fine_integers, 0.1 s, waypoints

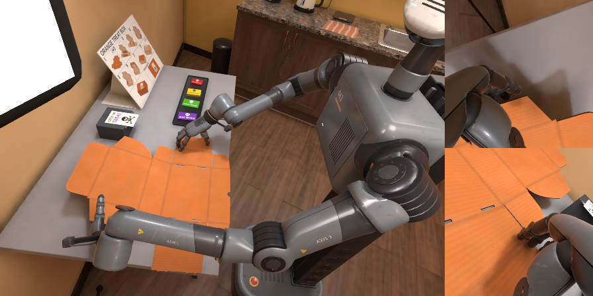R 525 -212 15, 4 0 -100, 93 38 4, 96, tips 17 -14 121, 29 106 123, 6 108 124, -18 107 121. L 746 179 90, 42 -90 -14, -18 -23 96, 96, tips 17 13 122, 29 -103 125, 6 -107 125, -18 -107 121. Base. Camera 446 526 804, -4 -69 -73, -99 -8 12
52518,-21202,1549,17335,25784,337,9600,1687,-1379,12138,2905,10588,12341,560,10798,12412,-1798,10692,12112,74573,17934,8958,17278,1543,5201,9600,1674,1288,12184,2873,-10280,12454,560,-10711,12466,-1797,-10681,12127,0,0,0

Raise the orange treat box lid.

52442,-21261,38,17449,25739,369,9005,1889,-48,12460,2947,10616,12391,560,10497,12613,-1836,10611,12114,74978,15862,8745,17282,1547,5202,9600,1684,1305,12193,2891,-10656,12300,560,-10683,12425,-1844,-10696,12123,2,0,5
